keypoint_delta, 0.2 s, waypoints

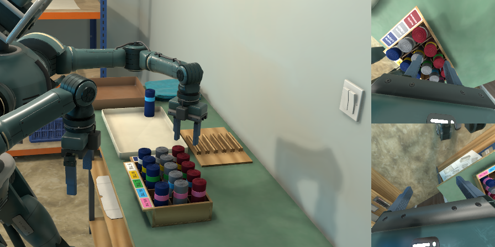R -202 640 1136, 0 100 0, 12 0 99, 110. L 46 740 1582, 1 100 -1, 87 -1 -49, 54. Base. Camera 921, 2 40 92, 100 -6 0

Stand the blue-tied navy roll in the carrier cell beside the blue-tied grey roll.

R500500500 L488496557499500500499499500 B500500500
